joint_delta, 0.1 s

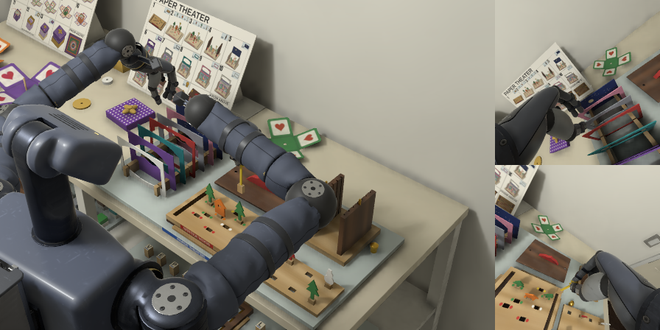R joints 95 13 -83 92 55 -98 88, 581 11 1031, 5 -1 -100, 97 -23 5, 0, tips 15 40 124, 16 53 125, 6 45 63, -10 43 56, -22 42 51. L joints 79 45 -58 69 65 -73 12, 701 341 1011, 0 0 -100, -99 12 0, 16, tips 15 -31 124, 23 -63 125, 6 -62 125, -10 -40 66, -21 -39 59. Torso joints 645. Base. Camera -488 -757 2066, 64 45 -62, 57 -82 -1

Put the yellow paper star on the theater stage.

R485465470456478536513500t501509497i501491497m500500500r500501500l501500500 L505499500499500495500499t500500500i501500500m500501500r499500500l500500500 T496 B500500500
